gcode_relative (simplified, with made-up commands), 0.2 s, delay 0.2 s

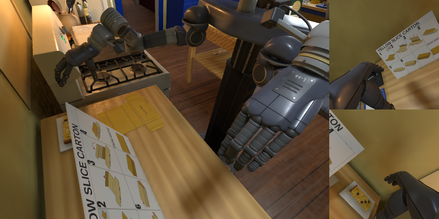R 657 -165 1137, 27 -14 -95, 96 7 26, 96, tips 15 -12 123, 21 106 124, 4 106 125, -13 107 122, -28 104 102. L 464 360 1244, 0 0 -100, -100 0 0, 96, tips 15 12 123, 21 -106 124, 4 -106 125, -12 -107 122, -28 -104 102. Base. Camera 702 431 1499, -42 -59 -69, -83 56 2

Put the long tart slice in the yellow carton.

T1 G91 G1 X-9.8 Y-16.5 Z-33.0 A2.7 B4.5 C-2.2 S96.0
